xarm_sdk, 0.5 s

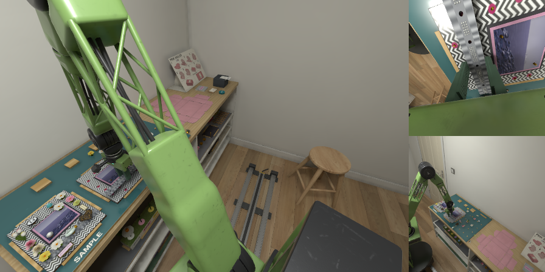R 586 4 41, 0 0 -100, 96 28 0, 33. Base. Camera -3 131 671, 52 -58 -63, -74 -67 0
arm.set_servo_cartesian([586.4, 4.2, 40.7, 179.9, 0.0, 106.5])
arm.set_gripper_position(273)
base.move(0.0, 0.0, 0.0)

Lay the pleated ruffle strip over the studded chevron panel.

arm.set_servo_cartesian([586.8, 3.5, 24.2, 179.9, 0.0, 106.5])
arm.set_gripper_position(229)
base.move(0.0, 0.1, 0.0)
